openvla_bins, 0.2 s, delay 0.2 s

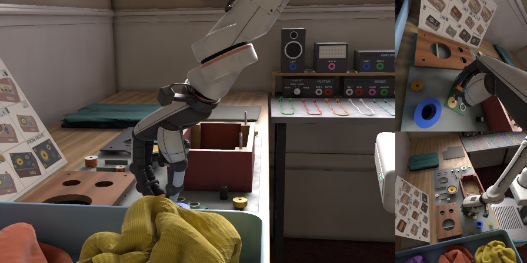R -65 113 869, 2 97 23, -72 -15 67, 22, tips 22 45 176, 34 88 178, 9 89 178, -14 57 94, -30 56 84. Base. Camera 347, -2 -97 -23

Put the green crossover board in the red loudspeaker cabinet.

128 128 128 127 129 128 19 127 130 128 128 126 128 128 126 128 128 128 128 128 128 128 128 128 128
